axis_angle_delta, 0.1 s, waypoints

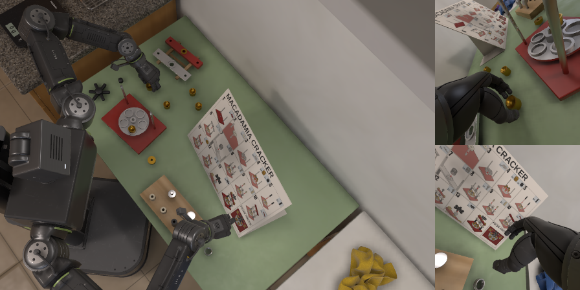R 527 -65 177, 0 1 -100, 87 50 0, 54, tips 13 6 104, 20 73 105, 5 73 105, -8 34 55, -18 33 50. L 223 462 24, 0 0 -100, -86 52 0, 32, tips 13 -16 104, 20 -62 106, 5 -60 106, -8 -34 56, -18 -33 50. Base. Camera 488 -278 1550, 1 33 -94, 99 10 4

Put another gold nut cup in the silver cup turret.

right position: 0.0 0.0 0.0; rotation: -0.35 0.01 0.94 0.4; gripper: 5.4; thumb: 0.0 0.0 0.0; index: 0.1 0.0 0.0; ring: 0.0 0.0 0.0; little: 0.0 0.0 -0.1
left position: 0.0 0.0 -0.2; rotation: -0.89 0.14 -0.44 0.5; gripper: 2.6; thumb: 0.0 -0.3 0.0; index: 0.0 0.4 0.0; middle: 0.0 0.4 0.0; ring: 0.0 0.0 0.0; little: 0.0 0.0 0.0
base: 0.0 0.0 0.0
